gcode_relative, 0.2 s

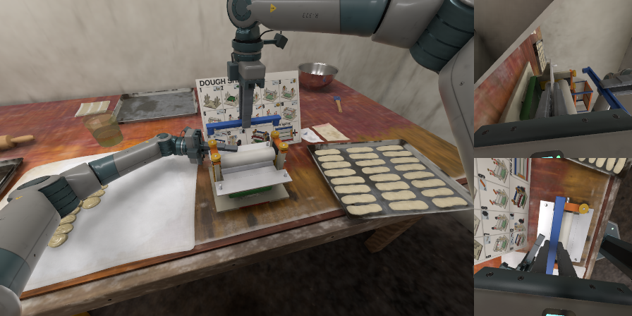R 612 -22 232, 0 0 -100, -97 -24 0, 19. L 650 10 91, -13 -99 0, 0 0 100, 5. Base. Head 0 42. Camera 140 1 516, 74 0 -67, 0 -100 0

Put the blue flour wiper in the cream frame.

T1 G91 G1 X0.0 Y0.0 Z0.0 A0.0 B0.0 C0.0 S0.5
T2 G91 G1 X-0.6 Y-0.1 Z-0.1 A0.0 B0.0 C0.2 S19.8
